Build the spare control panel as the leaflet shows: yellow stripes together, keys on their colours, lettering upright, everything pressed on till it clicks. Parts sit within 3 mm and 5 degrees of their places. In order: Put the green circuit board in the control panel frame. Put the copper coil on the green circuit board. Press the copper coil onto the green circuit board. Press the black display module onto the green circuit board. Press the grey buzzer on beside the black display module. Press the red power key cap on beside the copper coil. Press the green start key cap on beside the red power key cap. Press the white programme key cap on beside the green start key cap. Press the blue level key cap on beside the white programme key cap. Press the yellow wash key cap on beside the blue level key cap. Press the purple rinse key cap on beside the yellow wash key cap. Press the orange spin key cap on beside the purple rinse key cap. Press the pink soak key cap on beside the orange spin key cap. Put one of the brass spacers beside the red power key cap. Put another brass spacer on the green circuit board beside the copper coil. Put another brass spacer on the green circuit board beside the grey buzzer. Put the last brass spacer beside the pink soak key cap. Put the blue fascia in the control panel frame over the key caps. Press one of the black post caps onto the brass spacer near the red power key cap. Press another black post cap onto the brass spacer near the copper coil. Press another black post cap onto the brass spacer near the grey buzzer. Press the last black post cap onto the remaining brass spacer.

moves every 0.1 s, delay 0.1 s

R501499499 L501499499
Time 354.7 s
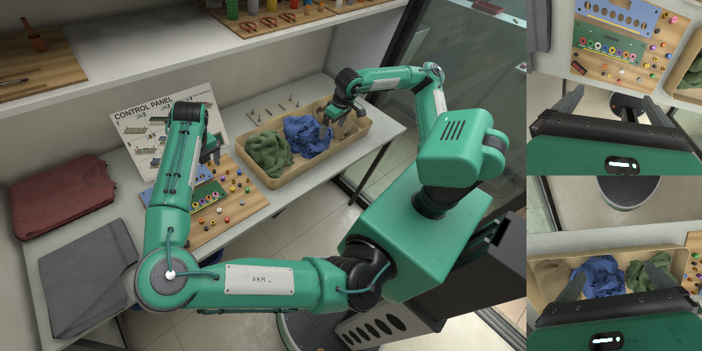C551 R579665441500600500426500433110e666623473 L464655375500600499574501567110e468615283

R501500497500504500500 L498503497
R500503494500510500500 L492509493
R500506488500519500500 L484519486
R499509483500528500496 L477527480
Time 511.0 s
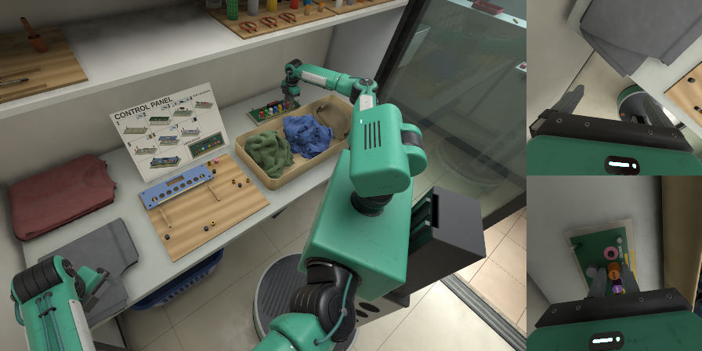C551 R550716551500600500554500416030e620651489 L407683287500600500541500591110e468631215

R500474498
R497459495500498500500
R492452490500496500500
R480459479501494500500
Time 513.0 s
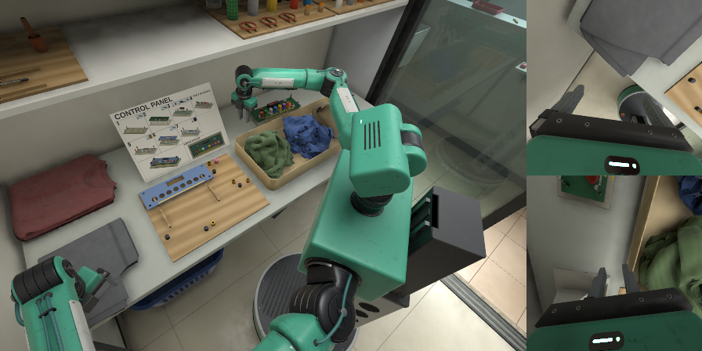C551 R489694485500600501584500445030e582642491 L407684287500600500541500591110e468631215

R463500456499493500500
R465502456500493500500
R466504455500493500500
R470511455500493501500
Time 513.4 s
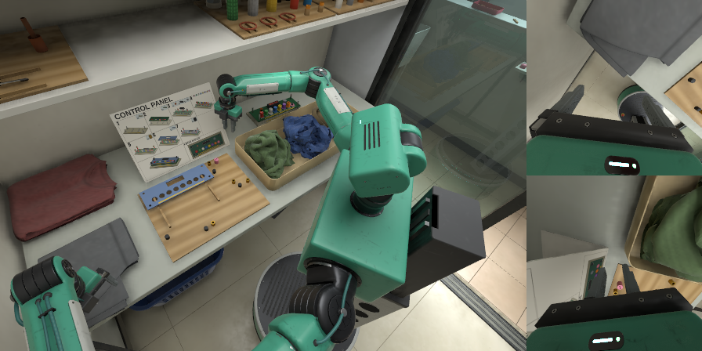C551 R474694467501600500589500454030e565641487 L407683287500600500541500591110e468631215

R476520456500493501500
R485531461500493501500e471511488
R492537468500493500500e478512490
R497534479499494500500
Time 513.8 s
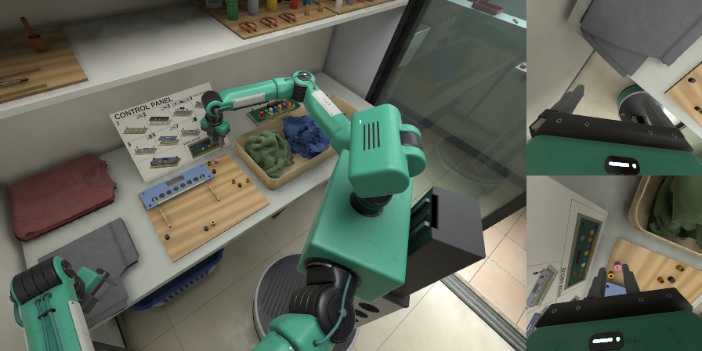C551 R463700451500600500593500462030e550644482 L407684286500600500541500591110e468631215

R499526490499496501500
R501513497
hold
R502499500500500500500
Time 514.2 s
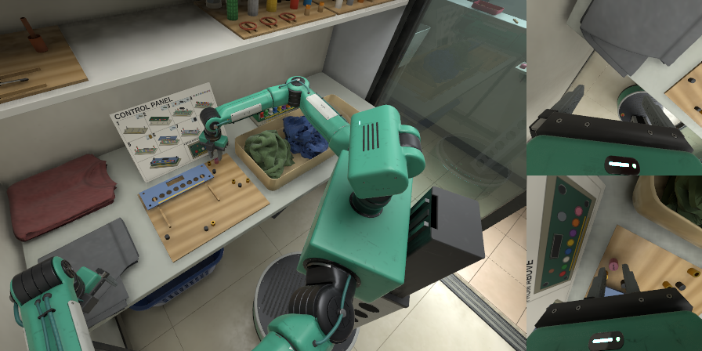C551 R462714443500600500595500469030e547648480 L407683287500600500541500591110e468631215

hold
R501501500
R500504501
R500509502
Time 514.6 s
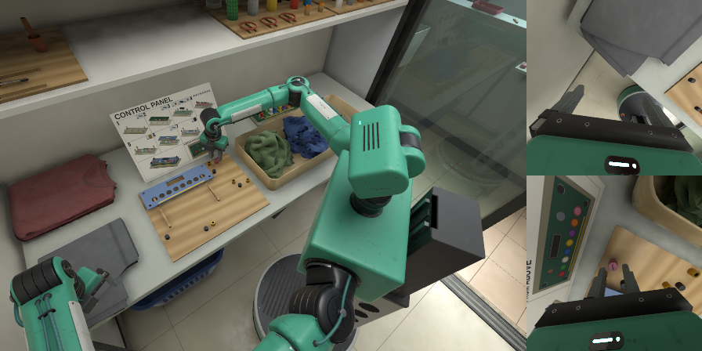C551 R462714443500600500595500469030e547648480 L407683286500600500541500591110e468631215

R500512501
R501513501
R501509501
R501505501
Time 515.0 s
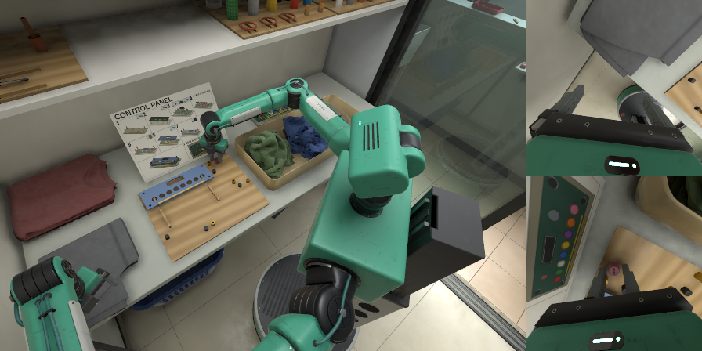C551 R461718443500600500595500469030e546651480 L407684287500600500541500591110e468631215

R501502500
hold
hold
R501499500500500500470
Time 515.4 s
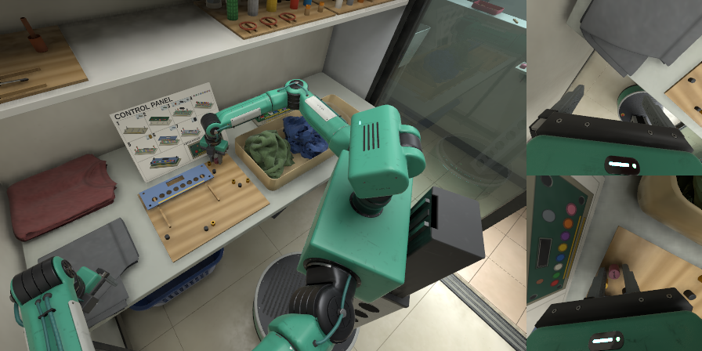C551 R461720444500600500595500469030e546651480 L407683287500600500541500591110e468631215

hold
hold
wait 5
R502500501
hold
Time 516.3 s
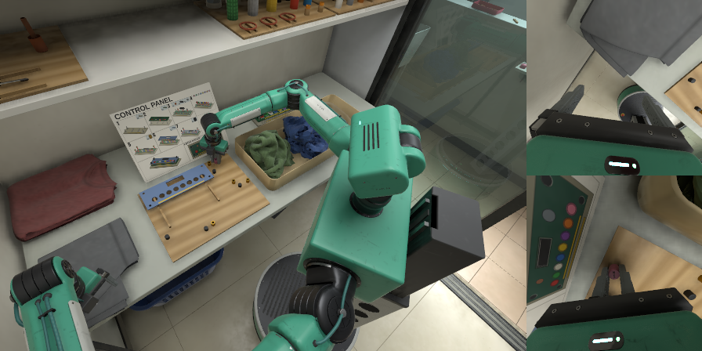C551 R461720443500600500595500469019e546651480 L407683286500600500541500591110e468631215

hold
hold
R501488500
R501474501500499500500
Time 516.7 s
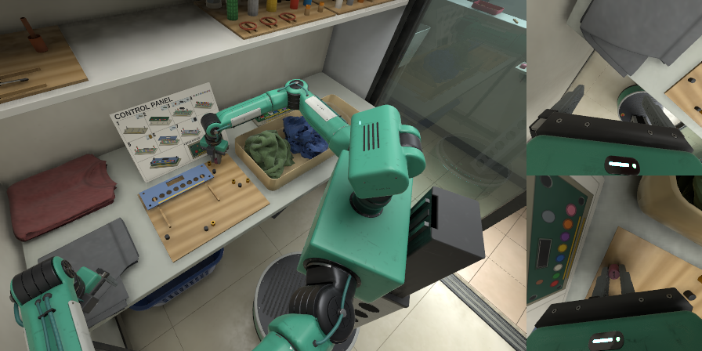C551 R462720444500600500595500469019e547651480 L407684286500600500541500591110e468631215

R501459503500492500500
R500452507500483500500
R499456520500478500500
R499466535500476500500
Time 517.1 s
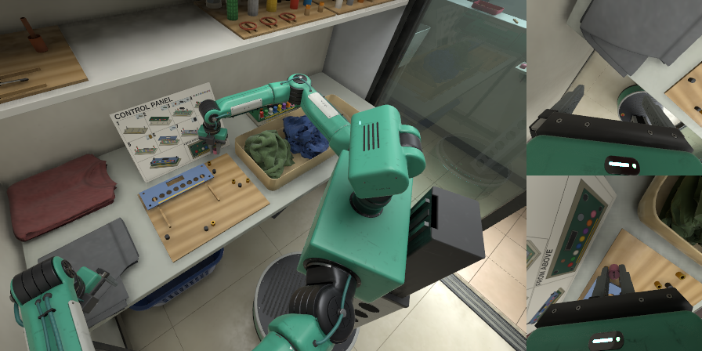C551 R461703446500600500599500485019e548646481 L407683286500600500541500591110e468631215

R507482546500476500500
R516493551500475500500e522497510
R525499550500475500500
R532499547500475501500
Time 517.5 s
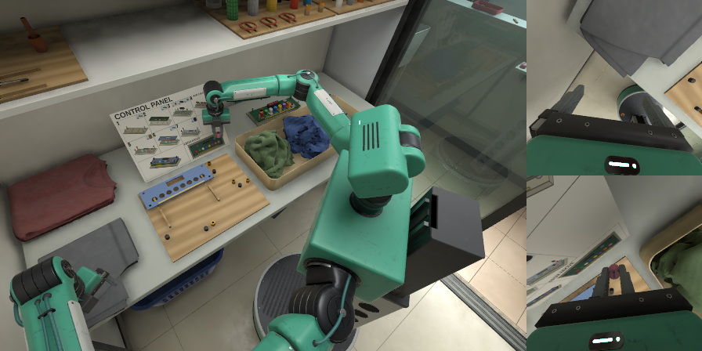C551 R465697465500600500598500520019e555643484 L407683287500600500541500591110e468631215

R537500544500475500500
R539499542500475500500
R539500540500476500500
R540501540500476500500
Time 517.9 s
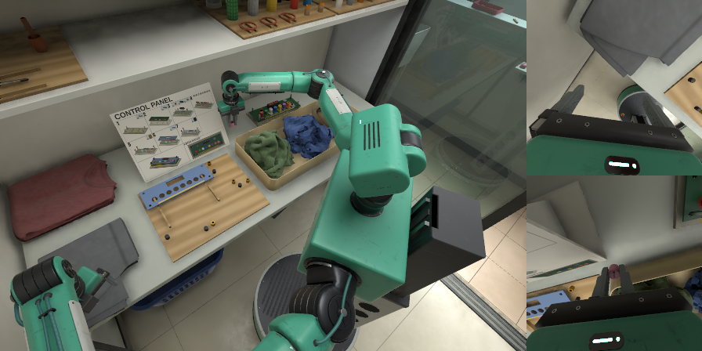C551 R479697483500600500585500553019e571644489 L407683287500600500541500591110e468631215

R541502539500475500500
R542502538500475500500
R542502538500475500500e534500502
R542502538500475500500
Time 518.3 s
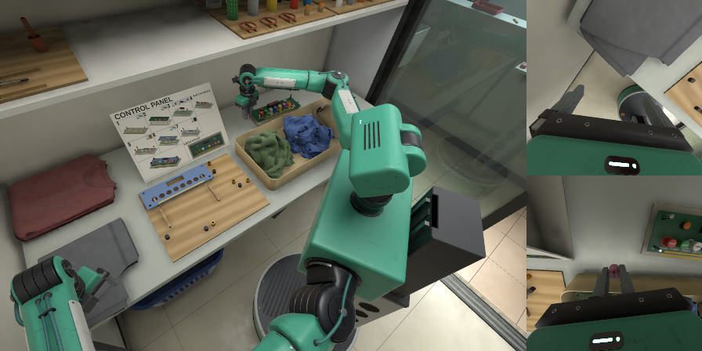C551 R494698498500600500564500577019e588646492 L407683287500600500541500591110e468631215

R542502537500475500500
R543502537500475500500
R543502537501476500500
R542502537501476500500
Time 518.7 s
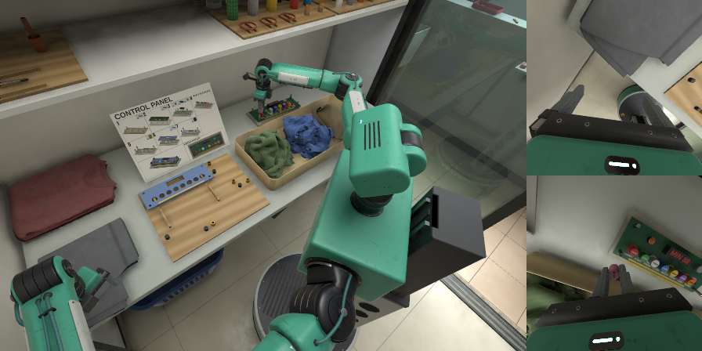C551 R513699516500600500529501596019e602647492 L407683287500600500541500591110e468631215

R542502536500475499500
R543503537500475499500
R543503537500475500500
R543502537500475500500
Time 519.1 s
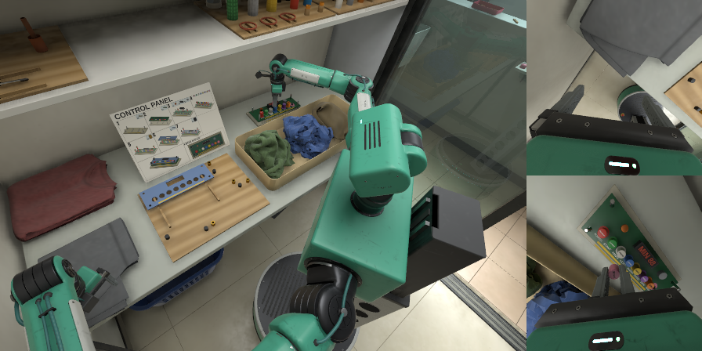C551 R531701532500600500494500600019e613648490 L407683287500600500541500591110e468631215

R542501536500475500500
R542503536500475500500
R540508534501476500500
R536513531501477500500
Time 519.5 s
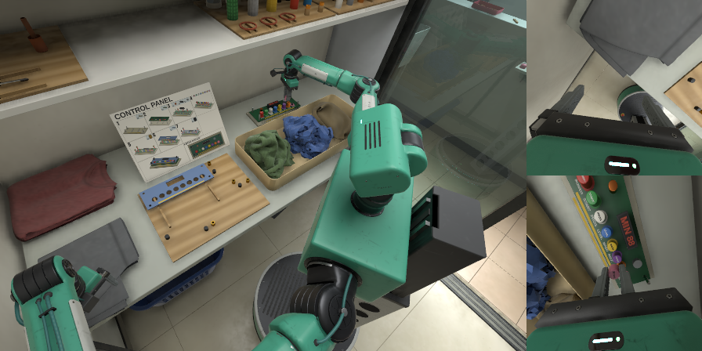C551 R548703547500600499459501591019e620649489 L407683287500600500541500591110e468631215

R524517520500482500500
R512517510500487500500
R504511502
hold
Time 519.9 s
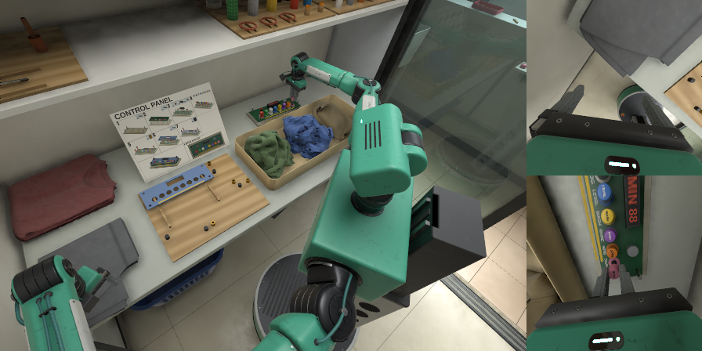C551 R557709555500600499440500580019e622650488 L407683287500600500541500591110e468631215

hold
hold
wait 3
R499498499
hold
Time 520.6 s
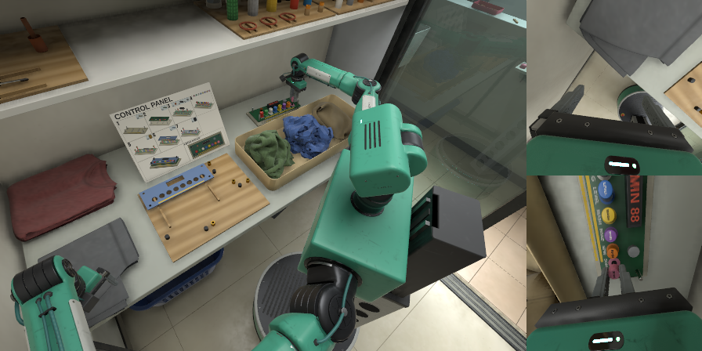C551 R557710555500600500439500579019e622650488 L407683287500600500541500591110e468631215

hold
hold
R501503498500499500500
R502507499
R502509499
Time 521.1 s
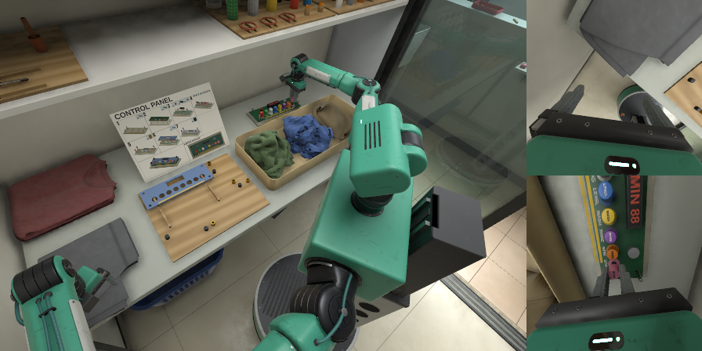C551 R557711555500600500438500579019e622651488 L407683287500600500541500591110e468631215

R501507499
R500504498
hold
hold
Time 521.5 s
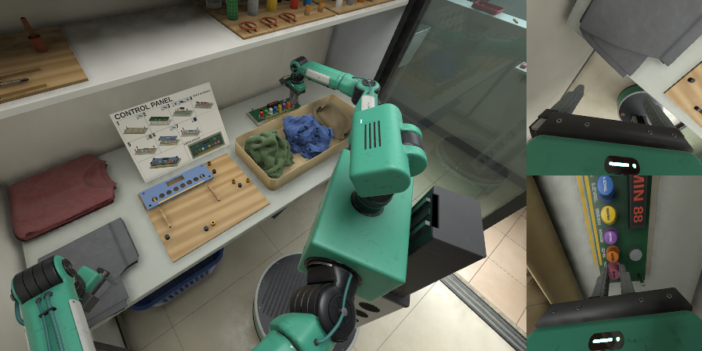C551 R557714555500600500438500579019e622651488 L407683287500600500541500591110e468631215

hold
R501503499
R501507499
R500508499
R500508499
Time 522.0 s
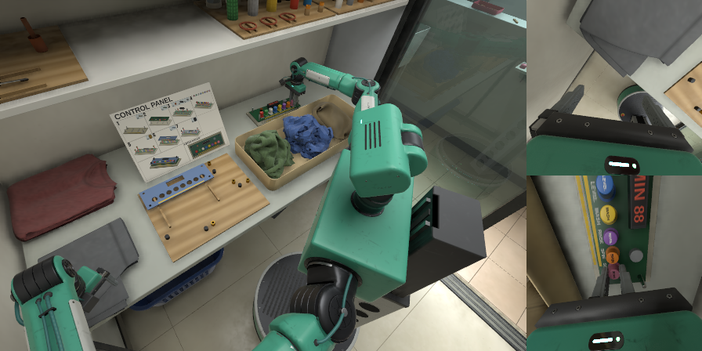C551 R557715555500600500438500579019e622651488 L407683287500600500541500591110e468631215

hold
hold
R501505499
R501502499
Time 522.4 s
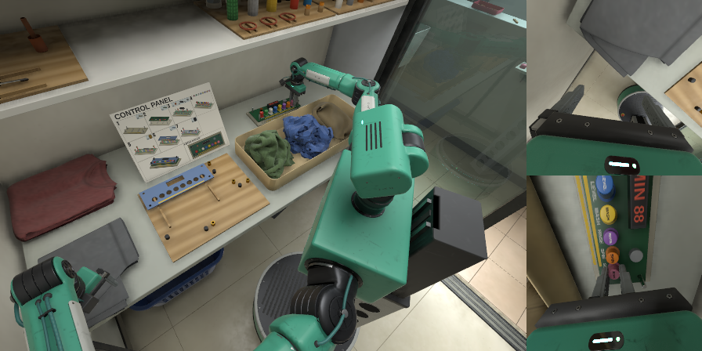C551 R557715555500600500438500579019e622651489 L407683286500600500541500591110e468631215

R500499499
R500496499
hold
hold
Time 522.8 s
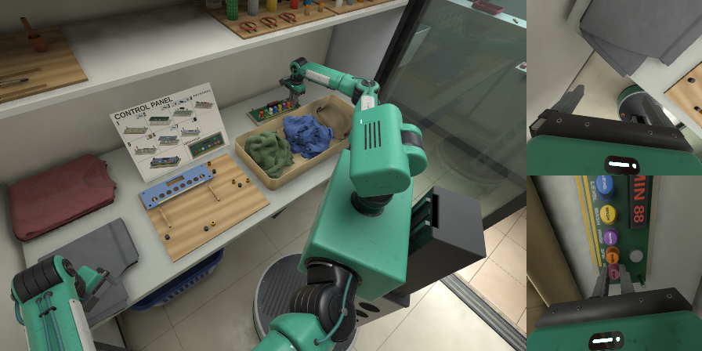C551 R557715555500600500438500578019e622651488 L407683287500600500541500591110e468631215

hold
R501499499
R500501499500500500511
hold
R501500498
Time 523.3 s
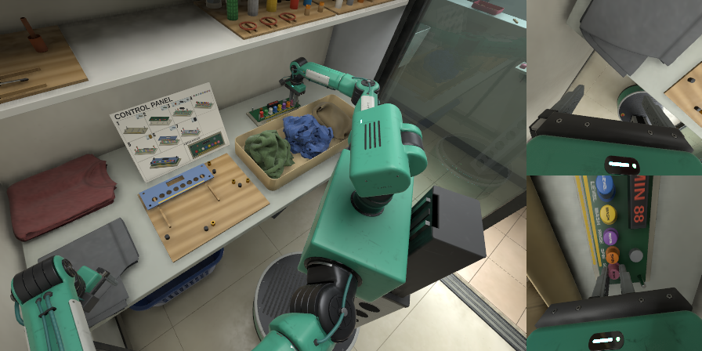C551 R557715555500600500438500578025e621651489 L407683287500600500541500591110e468631215

hold
R501497499
R500486499
R499474499
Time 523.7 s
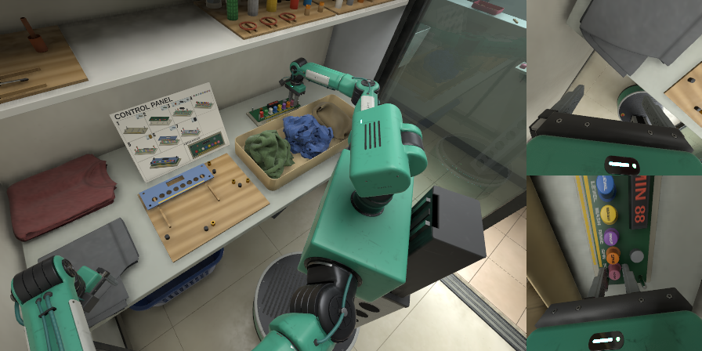C551 R557715555500600500438500579030e622651488 L407683287500600500541500591110e468631215

R496460496
R491453491e497492501
R478459481e493492502 Le500497501
R466472472500500500497e487494503
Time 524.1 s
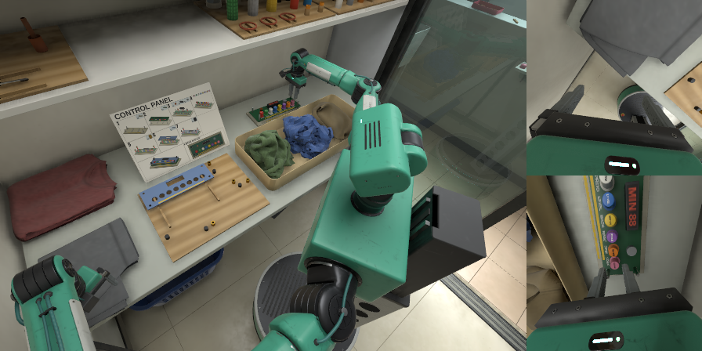C551 R555701554500600500438500578030e622649488 L407683287500600500541500591110e468631215

R458485466e484497504
R456494464
R455498463
R456499463
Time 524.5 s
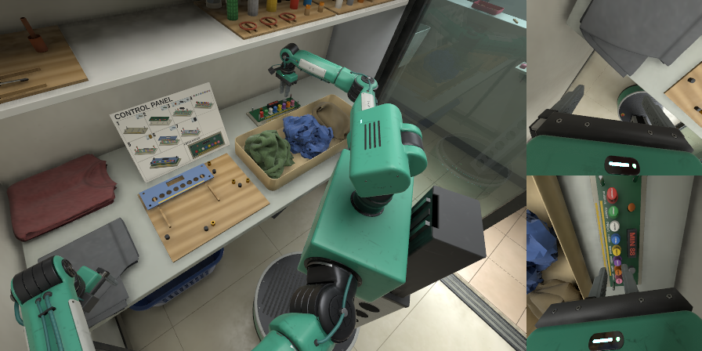C551 R539694541500600500438500578027e617647490 L407683287500600500541500591110e468630215

R455499463
R455500463
R456499463e470495503
R457499463500500500497e467495503
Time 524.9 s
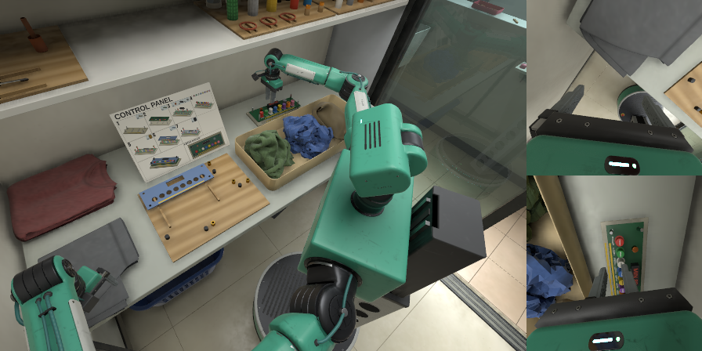C551 R520694526500600500438500579027e606647492 L407683287500600500541500591110e468630215

R457498462e466495502 Le498502502
R458500461e463497501
R458499461500500501500e465496499
R459499460
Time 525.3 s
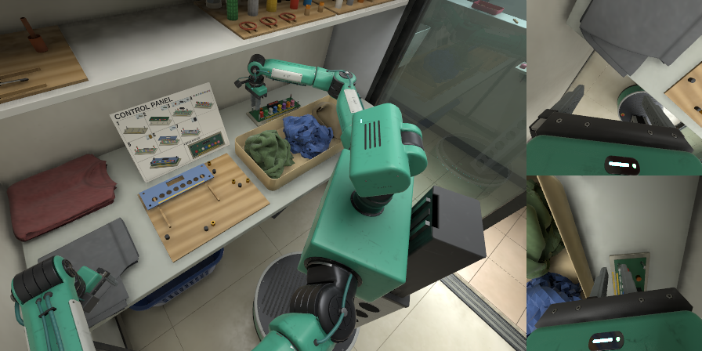C551 R504694512501600500438500579024e593645492 L407683287500600500541500591110e468631215

R460499458
R462499457
R464502456
R466504455
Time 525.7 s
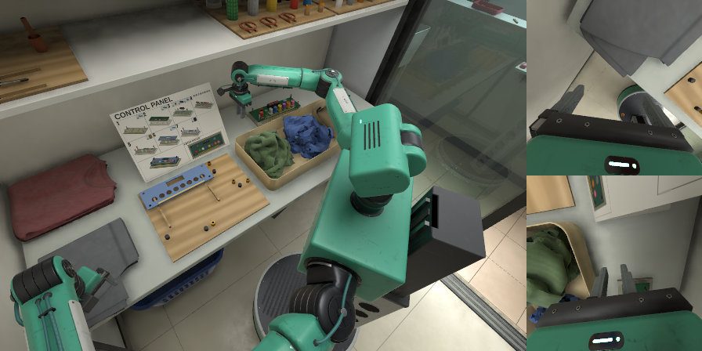C551 R485694493500600500438500579024e578644491 L407683287500600500541500591110e468631215

R468507453
R470509452e462499489
R473512451
R475513451
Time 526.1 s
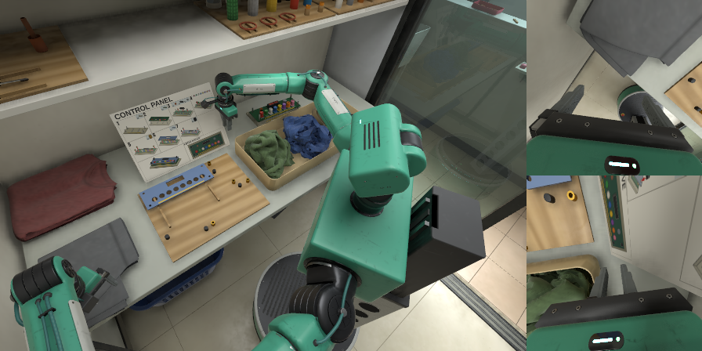C551 R471697473500600500438500579024e563644487 L407683287500600500541500591110e468631215

R476516451
R477517451
R478519453
R481521458
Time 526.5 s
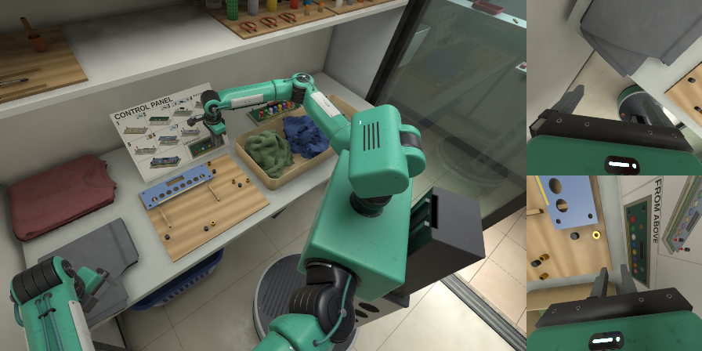C551 R460703453500600500438500579024e549646481 L407683287500600500541500591110e468631215

R487522472
R494520485
R499512495
hold
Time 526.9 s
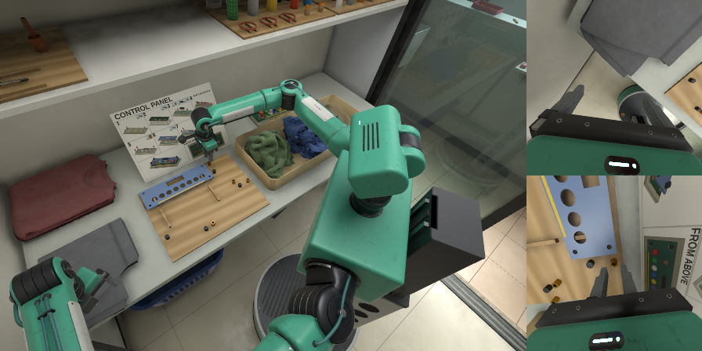C551 R454713440500600500438500579024e540650476 L407684286500600500541500591110e468631215

R501499500
hold
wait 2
R502500501
hold
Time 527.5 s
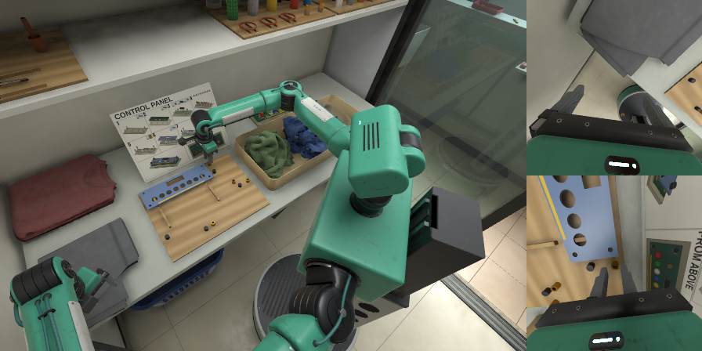C551 R454714439500600500438500579024e540651476 L407684286500600500541500591110e468631215

hold
hold
R502505501
R502510502
R502514502
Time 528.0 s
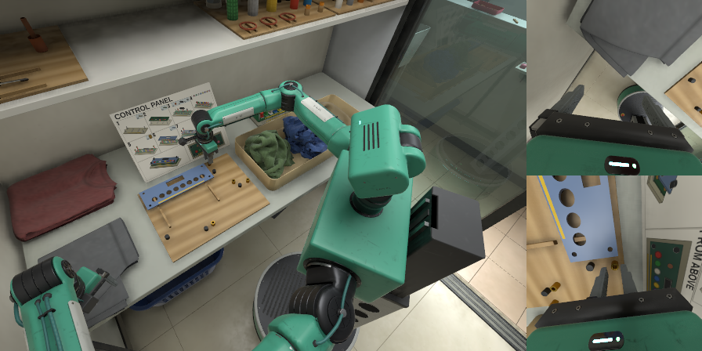C551 R454714440500600500438500579024e540651476 L407683286500600500541500591110e468631215

R501513501
R501510500
R501505500
R501502500
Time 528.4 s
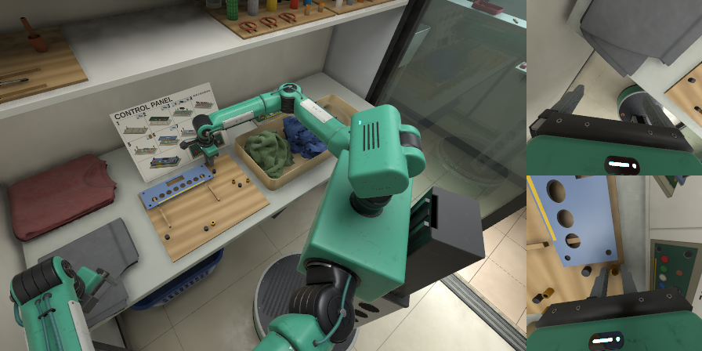C551 R454720440500600500438500579024e540654476 L407684287500600500541500591110e468631215

hold
hold
R501499501500500500476
hold
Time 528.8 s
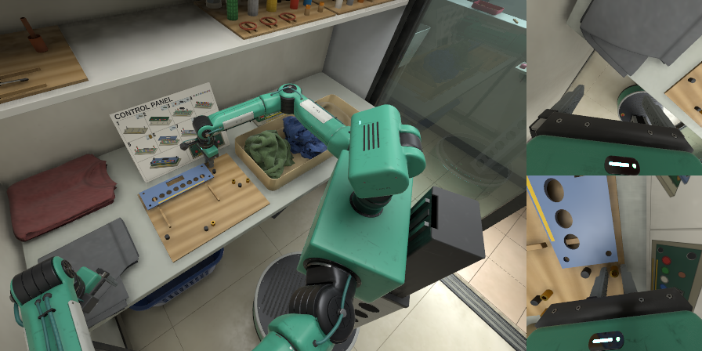C551 R454721440500600500438500579024e540654476 L407684286500600500541500591110e468631215

hold
hold
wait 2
R501487500
R502473500
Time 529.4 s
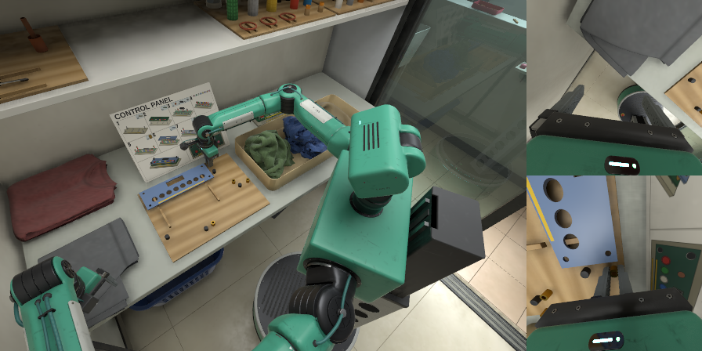C551 R454721440500600500438500579015e540654476 L407684286500600500541500591110e468631215

R503458503e502479501
R505452508500501500500
R509454521
R516465535500502500500
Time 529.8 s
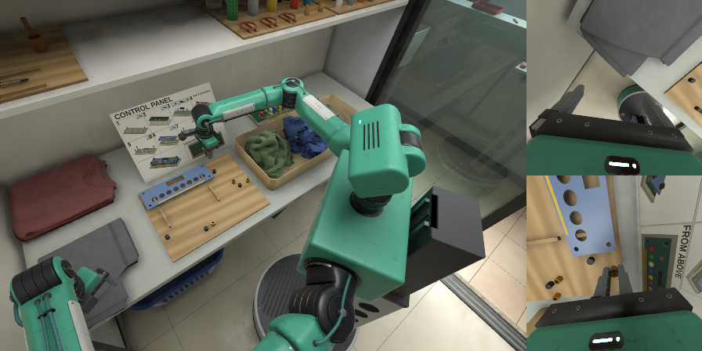C551 R455706441500600500438500579015e541647477 L407683286500600500541500591110e468631215

R521480546
R524492550
R526498551500501500500
R528499550500502500500
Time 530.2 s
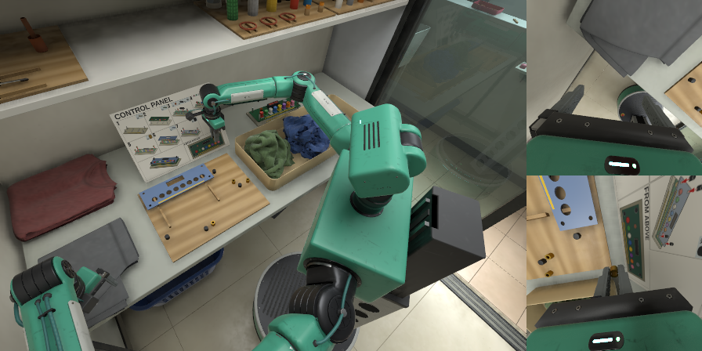C551 R462696459500600500440500580015e553643483 L407683287500600500541500591110e468631215

R532500548e534501512
R534500546500501499500e533499510
R536501545500501499500
R537503543500502500500
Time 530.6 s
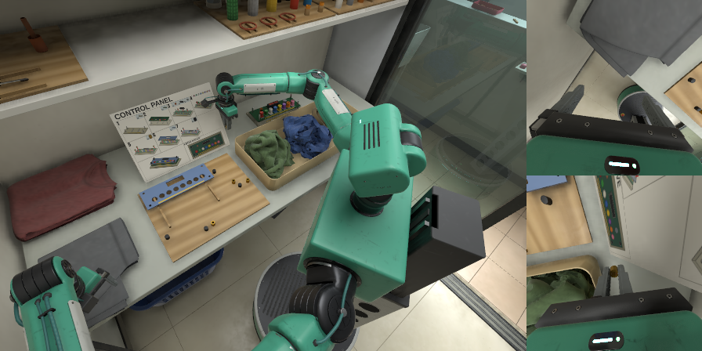C551 R474696479500600500441500581015e568644488 L407683287500600500541500591110e468631215

R538504542
R539505541501501500500
R540506541501501499500
R539507540
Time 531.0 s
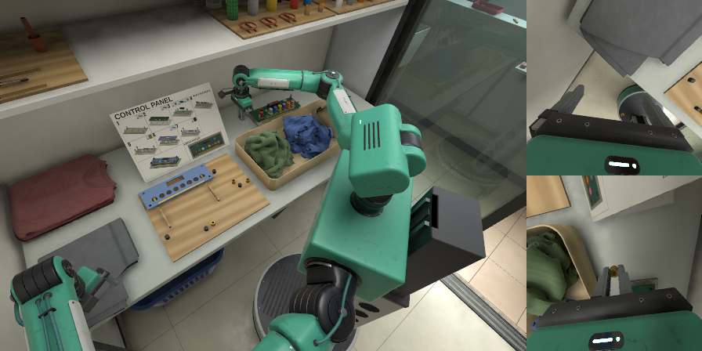C551 R490698497500600500443500582015e583646492 L407683287500600500541500591110e468631215

R538506539500502500500
R536506537e525501500
R529506529
R520505519
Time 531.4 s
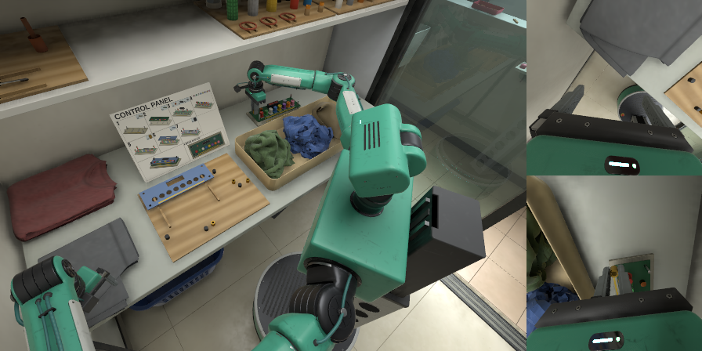C551 R505702514500600500445500583015e596647492 L407683287500600500541500591110e468631215

R510503509
hold
hold
R500499499500501500500
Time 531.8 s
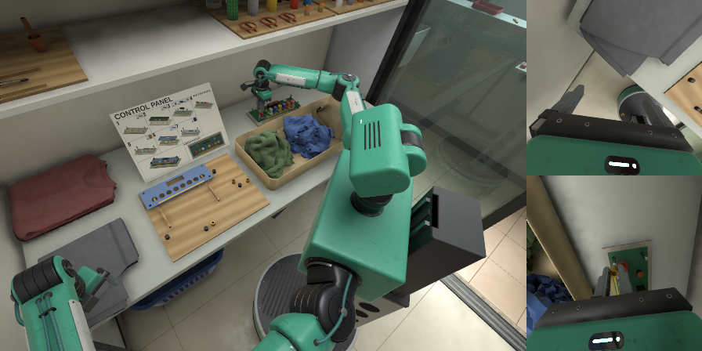C551 R510703519500600500445500583015e600648492 L407683287500600500541500591110e468631215

hold
hold
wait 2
R501498498
R500498498
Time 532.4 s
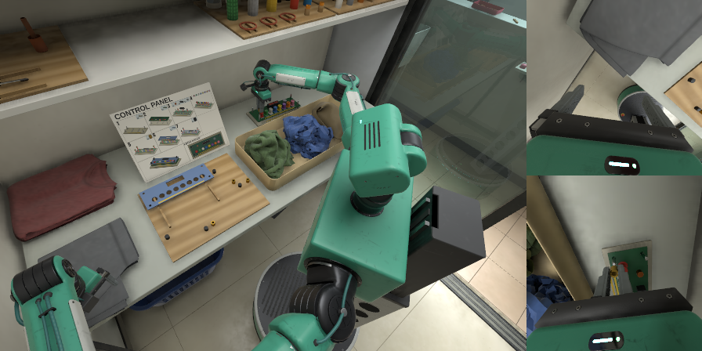C551 R510703519500600500445500584015e600648492 L407683287500600500541500591110e468631215

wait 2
R501499499
hold
R501502499
R501506500
